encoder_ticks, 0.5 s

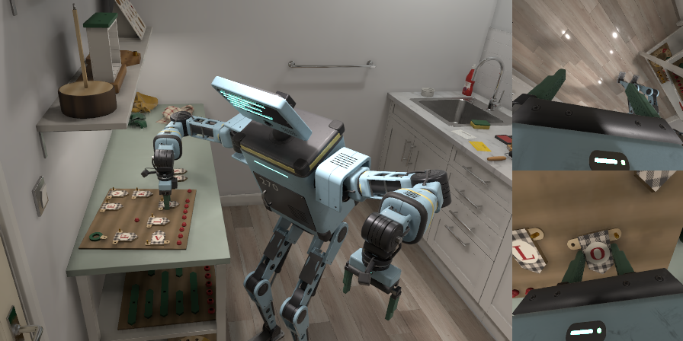R joints 101 82 -81 129 84 -87 85, 370 -379 22, -1 -1 -100, -62 -78 1, 47. L joints 17 114 12 85 113 -92 1, 428 579 214, 0 0 -100, 0 -100 0, 110. Torso joints 397. Base. Camera 1192 918 977, -64 -61 -47, -71 71 4
3203,2983,1131,3511,3006,1059,3013,47,2236,3345,2181,3019,3339,1006,2054,110,397,0,0,2048

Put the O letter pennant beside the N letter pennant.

3222,2998,1155,3518,3038,1029,3005,37,2238,3344,2180,3019,3339,1006,2054,110,397,0,0,2048
